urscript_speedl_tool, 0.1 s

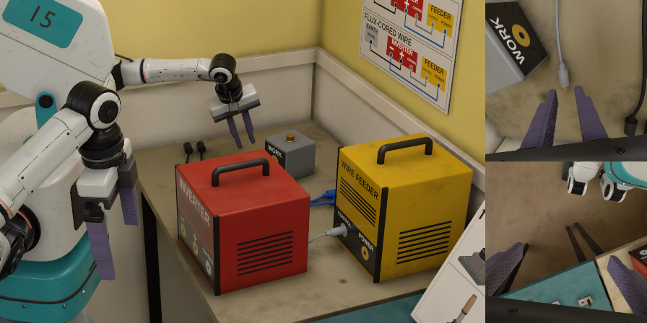R -200 738 1094, 6 99 9, 16 -10 98, 128. L 7 990 1971, 22 93 30, -93 29 -23, 26. Base. Camera 1066, 0 47 88, 100 0 0

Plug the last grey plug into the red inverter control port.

speedl(in_tool([0.000, 0.000, 0.000, 0.00, 0.00, 0.00]), a=5) # right
rq_move(0) # right
speedl(in_tool([0.027, -0.021, 0.099, -0.04, -0.03, 0.11]), a=5) # left
rq_move(202) # left
set_base([0.000, 0.000, 0.00])
